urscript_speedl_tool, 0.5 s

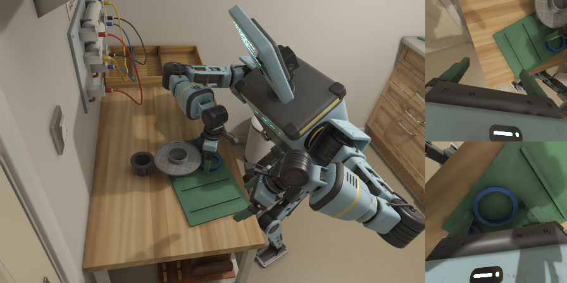R 61 871 877, -2 100 -1, -16 -1 -99, 106. L 150 720 565, -47 87 16, 32 0 95, 110. Base. Camera 1701, 6 66 75, 100 -9 0

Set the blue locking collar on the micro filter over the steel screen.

speedl(in_tool([0.001, 0.000, 0.004, 0.01, 0.00, 0.01]), a=5) # right
rq_move(72) # right
speedl(in_tool([0.000, 0.000, 0.000, 0.00, 0.00, 0.00]), a=5) # left
rq_move(0) # left
set_base([0.000, 0.000, 0.000])
